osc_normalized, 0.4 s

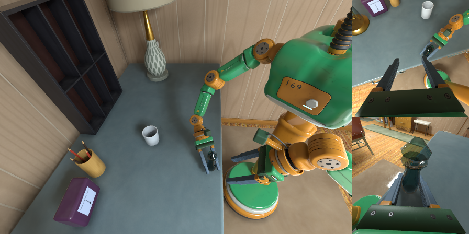R 389 -85 806, 29 83 -48, 94 -33 1, 41. L 421 14 1018, 33 -51 -79, -85 -52 -1, 63. Camera 647 114 1490, -33 -60 -73, -81 57 -10

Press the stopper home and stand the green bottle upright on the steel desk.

[0.000, 0.001, -0.003, 0.000, 0.000, 0.000, -1.00, 0.000, 0.000, 0.000, 0.000, 0.000, 0.000, -0.57]
